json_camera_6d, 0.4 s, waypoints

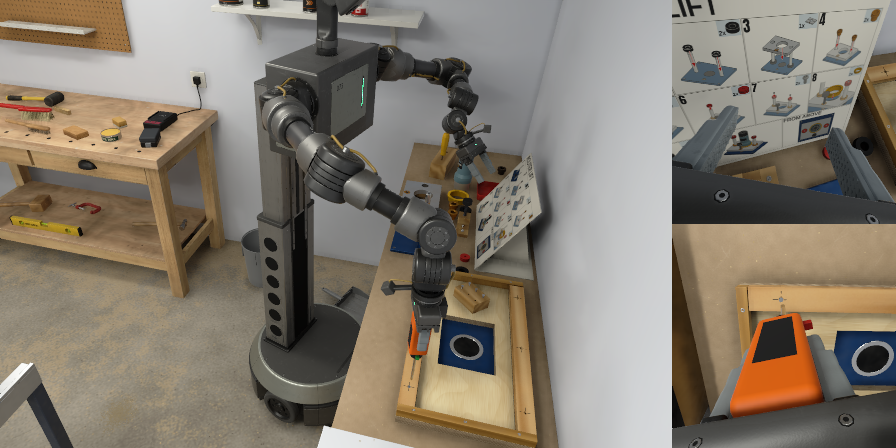R 193 258 1127, -1 82 57, 0 -57 82, 42. L 512 -169 1689, 53 85 4, -63 43 -65, 80. Base. Camera 1064, 2 -82 -56
{"right": {"position": [0.193, 0.258, 1.127], "rotation": [-1.000, -0.012, -0.006, 0.002, -0.567, 0.824], "gripper": 0.042}, "left": {"position": [0.512, -0.169, 1.689], "rotation": [0.567, -0.314, -0.761, -0.632, 0.427, -0.647], "gripper": 0.080}, "base": [0.000, 0.000, 0.000]}

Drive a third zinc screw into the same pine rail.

{"right": {"position": [0.265, 0.137, 1.194], "rotation": [-0.993, 0.058, -0.105, -0.119, -0.562, 0.818], "gripper": 0.032}, "left": {"position": [0.511, -0.171, 1.692], "rotation": [0.567, -0.317, -0.760, -0.632, 0.425, -0.648], "gripper": 0.079}, "base": [0.000, 0.000, 0.000]}
